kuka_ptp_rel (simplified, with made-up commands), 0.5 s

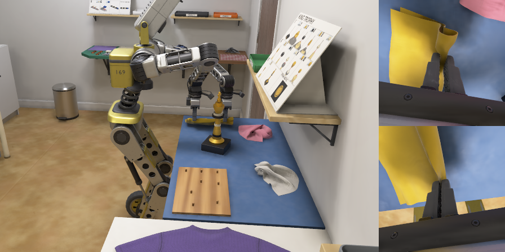R joints 108 10 -128 120 -92 51 106, 299 -37 51, 0 0 -100, -2 -100 0, 2. L joints 80 4 -96 72 -98 80 69, 461 -37 50, 0 0 -100, -2 -100 0, 9. Torso joints 389. Base. Camera 204 -1715 751, 4 91 -41, 100 -3 2

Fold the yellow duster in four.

R: PTP_REL {A1 -2.97, A2 3.40, A3 -3.15, A4 0.99, A5 -5.97, A6 -0.95, A7 0.40}
R: GRIP(0.0)
L: PTP_REL {A1 -2.41, A2 -5.40, A3 -0.97, A4 -7.14, A5 -1.03, A6 -1.78, A7 -1.28}
L: GRIP(4.7)
